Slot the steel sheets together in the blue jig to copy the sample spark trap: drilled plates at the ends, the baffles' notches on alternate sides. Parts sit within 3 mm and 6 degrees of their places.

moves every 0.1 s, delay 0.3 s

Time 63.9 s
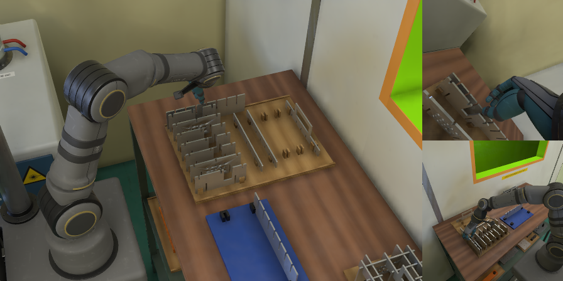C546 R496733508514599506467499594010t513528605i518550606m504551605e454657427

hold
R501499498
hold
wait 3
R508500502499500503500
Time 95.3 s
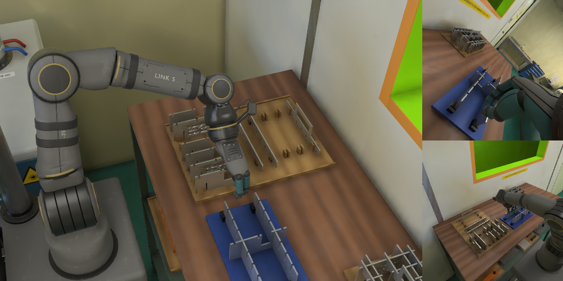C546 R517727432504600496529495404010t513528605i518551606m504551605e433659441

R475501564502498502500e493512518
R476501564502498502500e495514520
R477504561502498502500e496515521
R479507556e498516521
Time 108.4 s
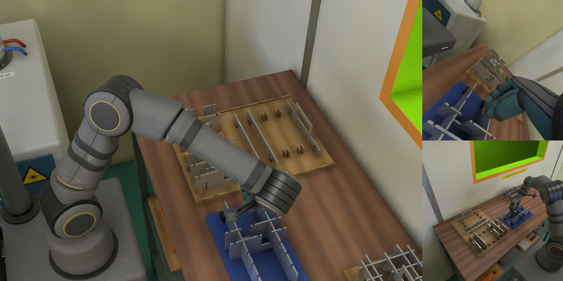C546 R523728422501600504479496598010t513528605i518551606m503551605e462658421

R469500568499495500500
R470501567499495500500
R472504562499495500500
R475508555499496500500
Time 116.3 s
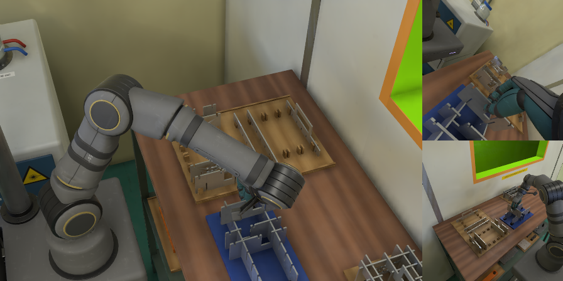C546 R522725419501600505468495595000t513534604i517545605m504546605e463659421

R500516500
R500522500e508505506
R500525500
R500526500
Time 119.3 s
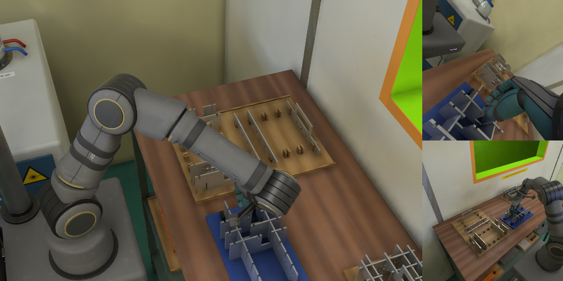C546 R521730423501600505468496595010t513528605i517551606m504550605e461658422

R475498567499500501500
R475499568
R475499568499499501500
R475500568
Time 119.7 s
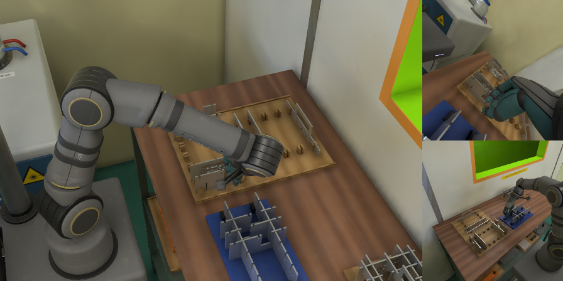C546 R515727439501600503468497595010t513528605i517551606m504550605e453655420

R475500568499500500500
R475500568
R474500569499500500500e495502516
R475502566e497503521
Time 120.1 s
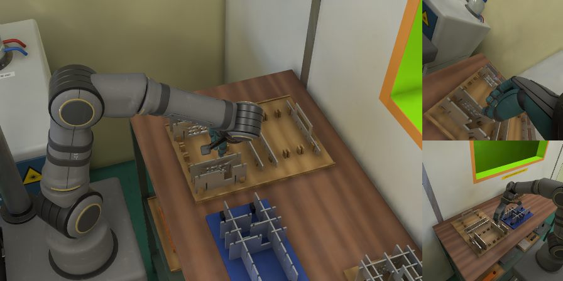C546 R507727460500600502468498595010t513528605i517551606m504550605e447653419

R477506560
R482511548500500500500
R488517534
R493516520
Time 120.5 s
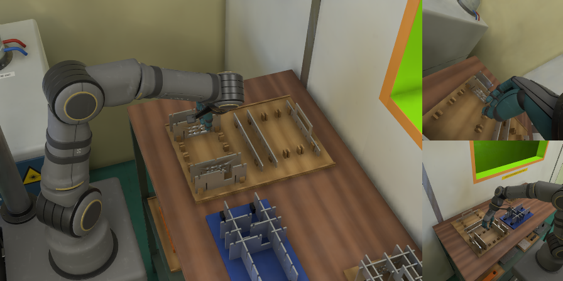C546 R499727483500600500468500595010t513528605i517551606m504550605e446654425

R497512510
hold
hold
hold
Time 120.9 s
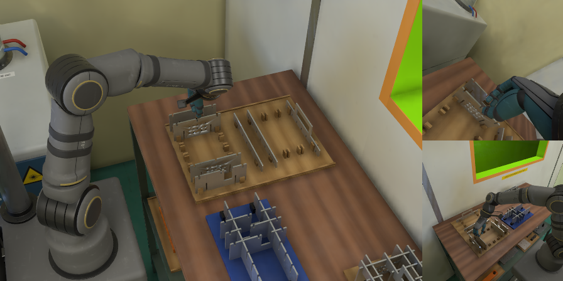C546 R495731494500600500468500595010t513528605i517551606m504550605e446655430

hold
R501504498
R501508497
R501513497501500501500
R500516498
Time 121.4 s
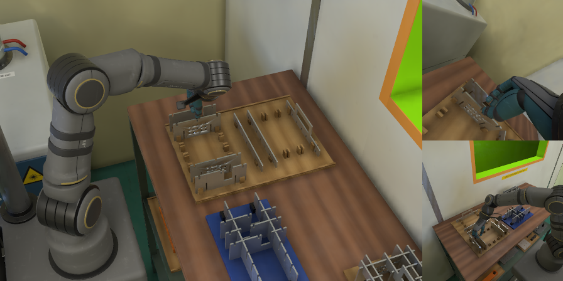C546 R495733495500600500468500595010t513528605i517551606m504550605e446656431

R500516499
R500515499500500500500
hold
R501505499
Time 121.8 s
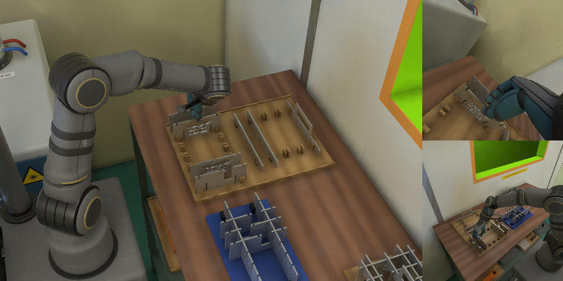C546 R494737494499600501468499595010t513528605i517551606m504550605e447656432

hold
hold
hold
Rt500504500i500496500m500498500
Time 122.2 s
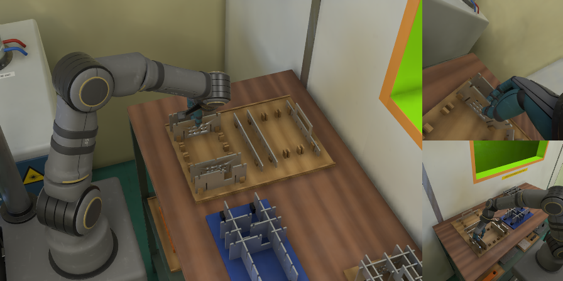C546 R494740494500600501468499595010t513528605i517551606m504550605e448657433

Rt500506500i500494500m500495500
hold
Rt500506500i500493500m500495500
Rt500502500i500496500m500495500
Rt500504498i500496498m500499499
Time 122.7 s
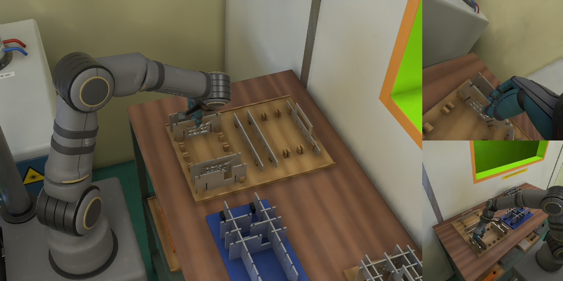C546 R495740494500600501468499595005t513531605i517548606m504549605e448657433

Rt501509496i500495497m500499498
R500499500t501513495i500493497m500498498
R500495500
R500489500t501511496
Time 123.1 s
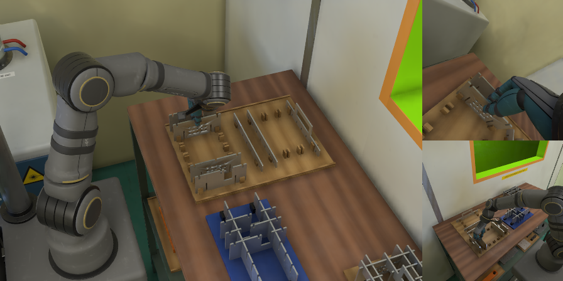C546 R495740494500600501467499595000t513532605i518545606m504545606e448657433

R501481499
R501471499i498492496
R501463499
R500461499
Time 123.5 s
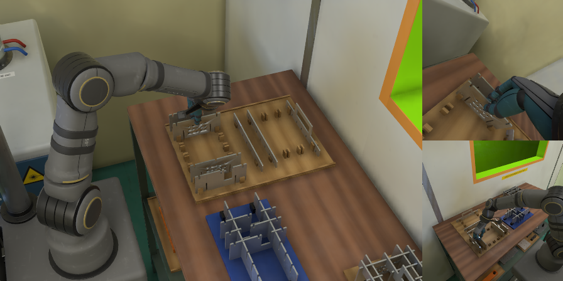C546 R494739494500600500467499595000t513534604i519545606m504546605e448657433

R500462499
R500469499
R501477499
R501485499
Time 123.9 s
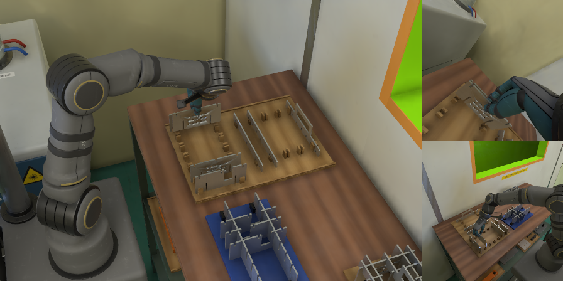C546 R495730494500600501467499595000t513534604i517545605m504546605e446655429

hold
hold
hold
hold
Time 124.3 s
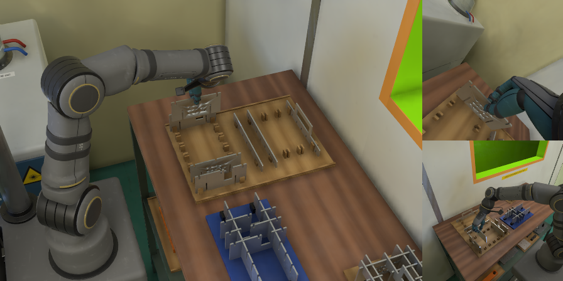C546 R494722494500600501468499595000t513534604i517545605m504546605e445654426

R502495494
R505491487
R510489475
R515490463501500500500
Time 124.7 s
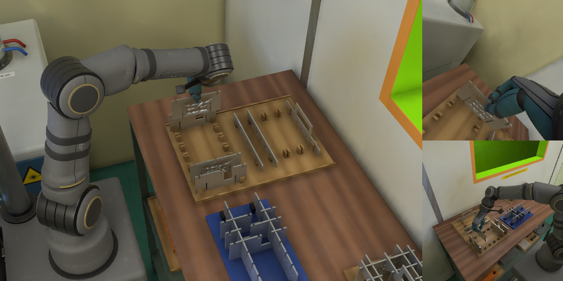C546 R495721494500600501468499595000t513534604i517545605m504546605e445654426

R519493452i500493498m500496498
R522495444
R524497439501500499500
R525498437
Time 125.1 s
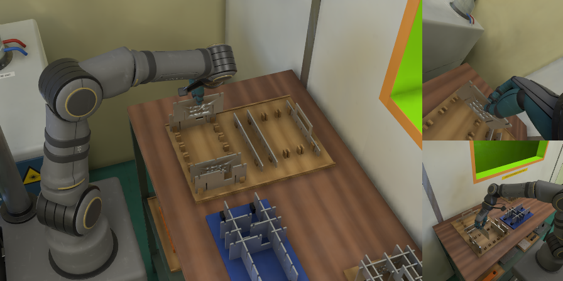C546 R497718487500600501468499595000t513534604i517545605m504546605e445653422

R525499436
R525499436
R525499435500500499500
R525500435501500499500e513504506
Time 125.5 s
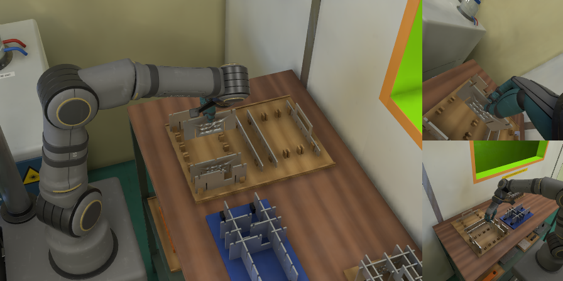C546 R505717469501600502468498595000t513534604i517545606m504546605e445653417

R525500435
R525501437
R523503442
R521507448
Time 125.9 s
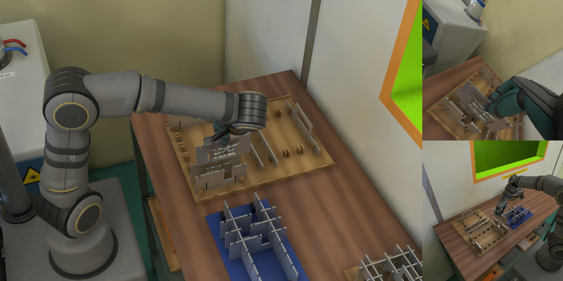C546 R512718449501600503468497595000t513534604i517545606m504546605e448653418

R516511459
R511514471500500500500
R506512483
hold
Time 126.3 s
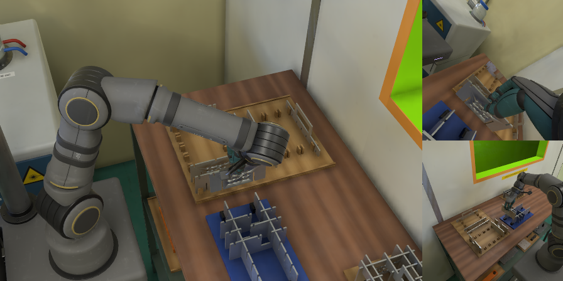C546 R518718433502600504468497595000t513534604i517545606m504546605e454655421

hold
hold
hold
R501500500501499502500t502509497i500492497
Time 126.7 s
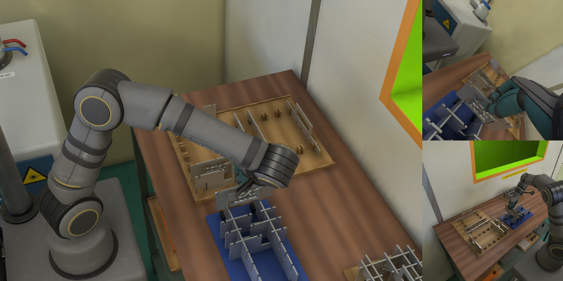C546 R521722426502600504468496595000t513534604i517545606m504546605e459657422

R502500499502498504500
R502501499
R502502499501498503500
R501503500
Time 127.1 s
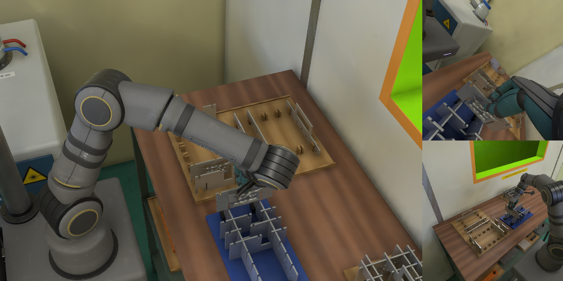C546 R521722426501600504468496595000t513534604i517545606m504546605e459658422

R501504500
R500505500500500500500
R500505500
R500504500
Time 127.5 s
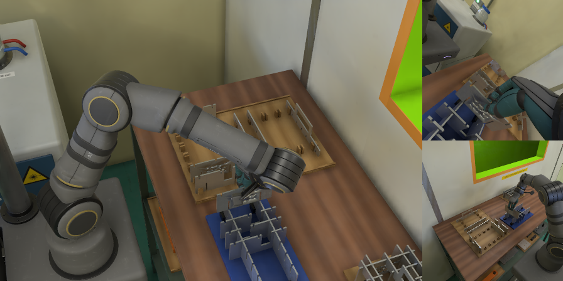C546 R521723426498600506466494594000t513534604i518545606m504545605e462659423

hold
hold
hold
hold
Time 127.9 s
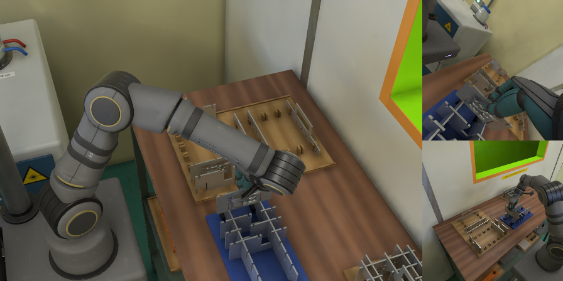C546 R521725426498600506466494594000t513534604i518545606m504545605e463659423

R500504499
R500509499
R500516500
R500521500
R500525500
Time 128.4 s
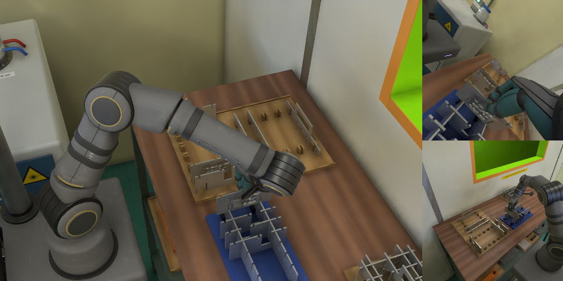C546 R521726426498600506466494594000t513534604i518545606m504545605e463659423

R500526499
R500523500499501499500e508506507
R500519500
R500513500
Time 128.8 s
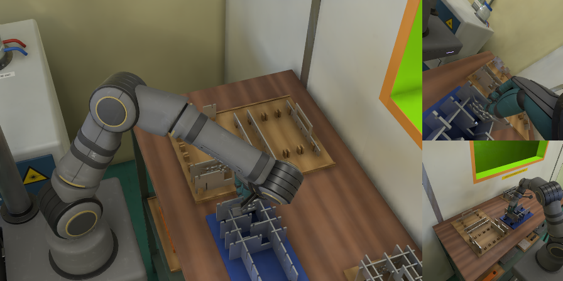C546 R521732426498600506466494594000t513534604i518545606m504545605e465661424

R500506499500500500500
hold
hold
hold
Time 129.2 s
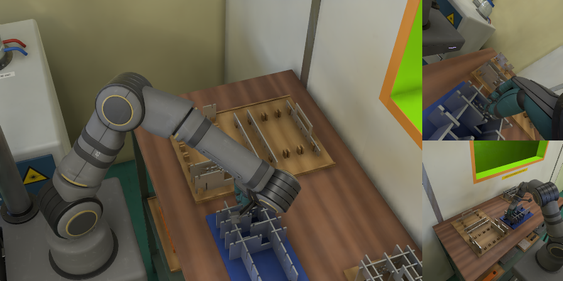C546 R521738426498600505466495594000t513534604i518545606m504545605e467662426

R500500500t500507497i499494497m500497498
Rt500502499i500498499m500499499
Rt500499500i500501500m500501500
Rt500499500i500502500m500502500
Rt500498500i500502500m500502500
Rt500498500i500503500m500503500
Rt500496500i500504500m500504500
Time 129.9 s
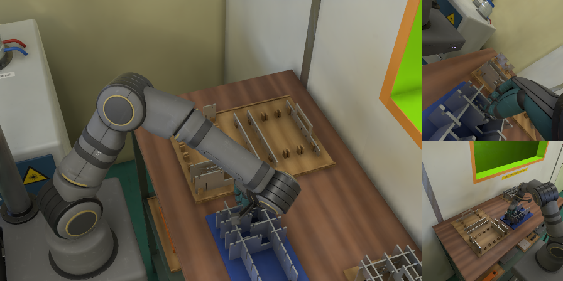C546 R521738426498600505466494594001t513532604i518546606m503546605e467662426

Ri500504500m500503500
hold
Ri500501500
R501498499
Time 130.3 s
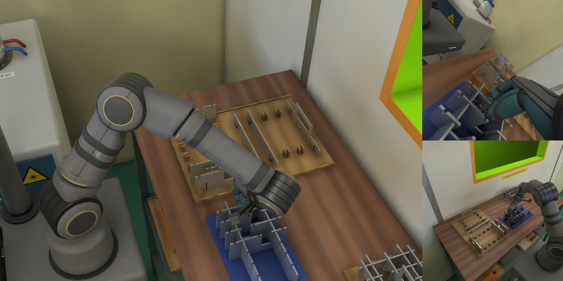C546 R521738426498600505466494594008t513529604i518550605m503550605e467662426

R501491499
R500482501
R497473508
R493468518
R486472534499500500500
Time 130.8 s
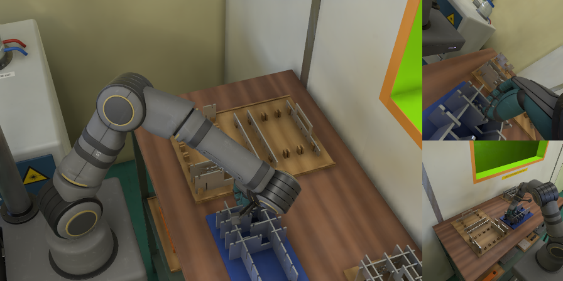C546 R521737426498600505466494594010t513528604i518551605m503551605e466662426

R480480549
R476489560499501500500
R473495566
R472498568499501500500
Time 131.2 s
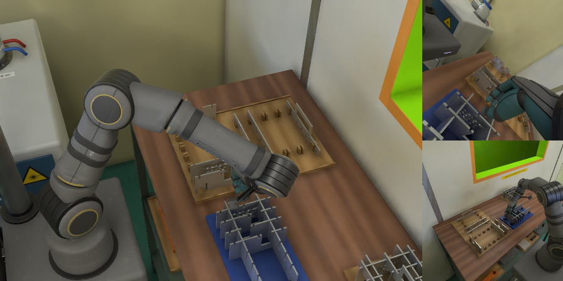C546 R519729430498600505466495594010t513528604i518551605m503551605e461659424

R472499569
R472499569499500499500
R472499569
R472499569
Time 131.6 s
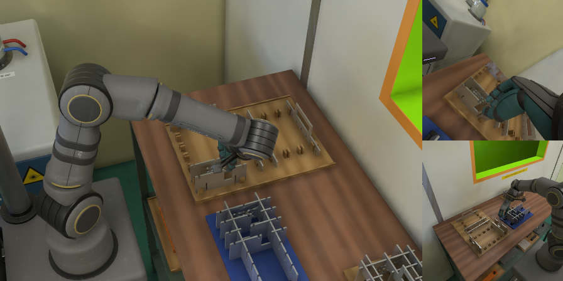C546 R511727452498600503467497594010t513528604i518551605m503551605e449654421

R472499568499500500500
R472500569e494502517
R472501567499501500500e495504522
R474505563
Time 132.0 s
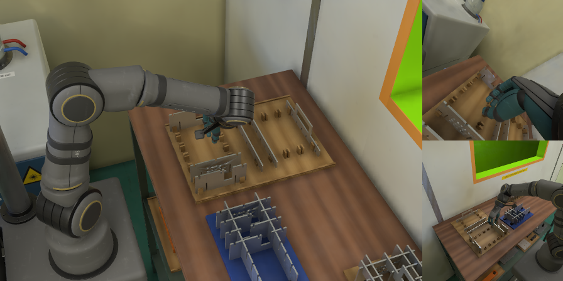C546 R502727473499600502467498594010t513528604i518551605m503551605e446654422

R477508555
R483514541
R489518528
R495515515
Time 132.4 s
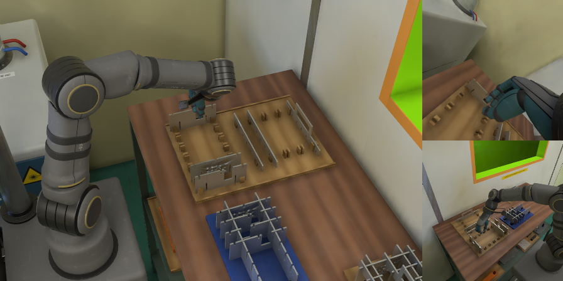C546 R495727491499600500467500595010t513528604i518551605m503551605e445655427

R498509506500500500500
hold
hold
hold
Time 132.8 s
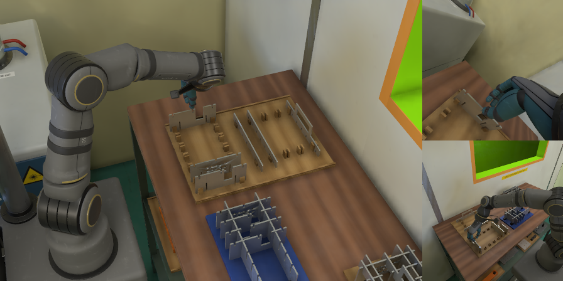C546 R491732502499600500468500595010t513528604i518551605m503551605e445656433

R501504499
R501508499501500499500
R501513499
R501516499
R501517499
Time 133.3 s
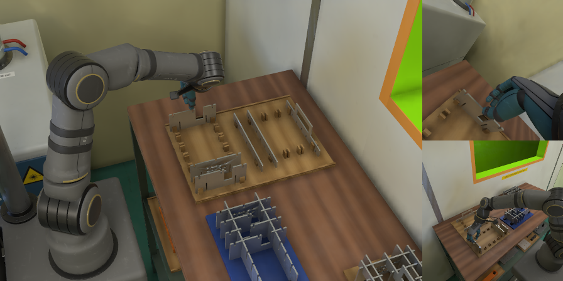C546 R490733503499600500468500595010t513528604i518551605m503551605e445657434

R501515499
R501510499
hold
hold
